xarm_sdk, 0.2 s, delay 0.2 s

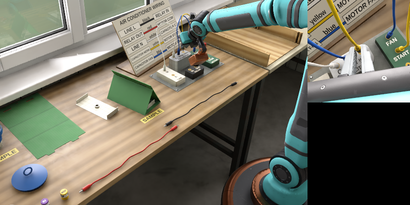R 699 -219 102, 56 -32 -76, -49 -87 0, 11. Base. Camera -52 1072 885, 47 -65 -60, -81 -58 0
arm.set_servo_cartesian([699.5, -218.6, 102.2, 179.9, -40.3, -29.5])
arm.set_gripper_position(82)
base.move(0.0, 0.0, 0.0)

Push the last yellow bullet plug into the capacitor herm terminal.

arm.set_servo_cartesian([699.2, -218.9, 90.6, 179.9, -40.4, -29.5])
arm.set_gripper_position(0)
base.move(0.1, -0.1, 0.0)
